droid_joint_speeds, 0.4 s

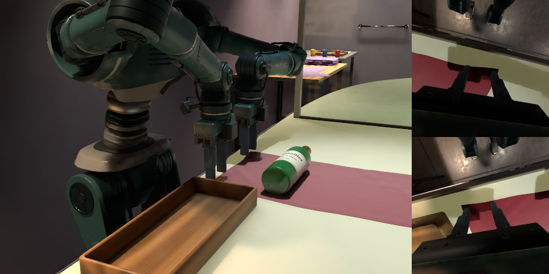R joints 105 33 -122 132 -97 64 -83, 305 -115 25, 2 1 -100, 0 100 1, 45. L joints 72 33 -88 129 73 -93 96, 300 81 24, 0 0 -100, -3 100 0, 46. Torso joints 482. Base. Camera 720 -952 363, -45 85 -27, 88 47 0

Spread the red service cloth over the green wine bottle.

[-0.02, -0.01, -0.01, 0.00, -0.02, -0.01, 0.01, 0.59, -0.01, 0.00, -0.01, -0.01, -0.01, 0.01, -0.01, 0.58, 0.000, 0.000, 0.000, 0.000]
